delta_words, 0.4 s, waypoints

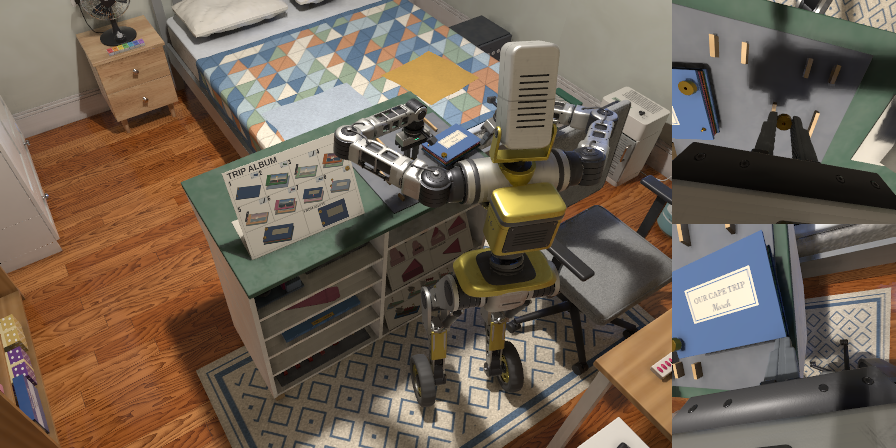R 516 1370 1622, -31 94 17, 78 15 61, 0. L 224 1319 1474, 0 100 0, -88 0 -48, 20. Base. Camera 2245, -2 75 66, 100 3 0

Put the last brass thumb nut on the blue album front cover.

R right 0 L right 24 down 2 away 39 ccw 31 close 6 B500500500
